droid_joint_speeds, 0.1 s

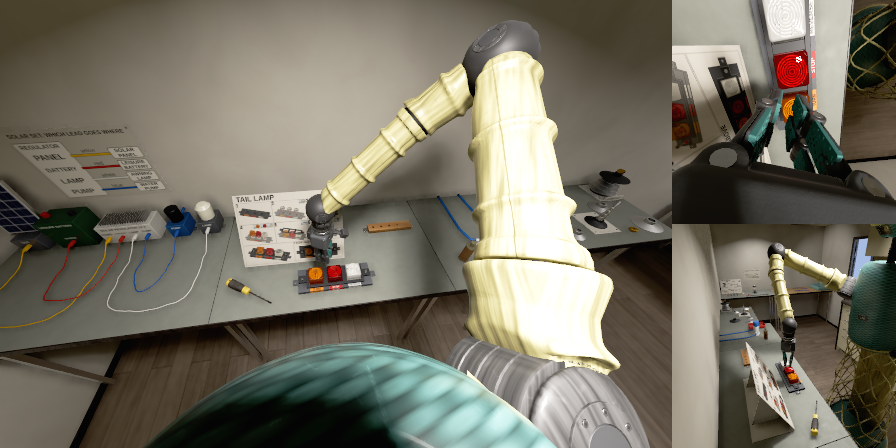R joints 122 32 32 124 -86 -44 26, 589 -170 140, 1 0 -100, -77 64 -1, 16. Torso joints 807. Base. Head -22 46. Camera 125 -31 806, 64 -26 -72, -37 -93 0

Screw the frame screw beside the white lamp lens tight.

[0.09, 0.29, -0.15, 0.09, -0.11, -0.04, -1.88, 0.85, 0.001, 0.000, 0.000, 0.00, 0.00, 0.00]
